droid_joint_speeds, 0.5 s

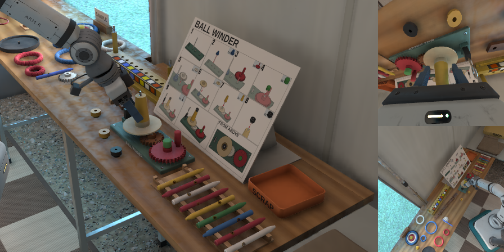R joints -3 5 124 12 22 -18, 551 40 87, 48 10 -87, -18 98 1, 55. Torso joints 322. Base. Camera 536 -1147 745, 11 85 -51, 99 -13 0

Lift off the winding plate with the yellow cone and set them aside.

[-0.01, 0.11, 0.00, 0.06, -0.12, -0.06, 0.50, 0.000, 0.000, 0.000, 0.000]
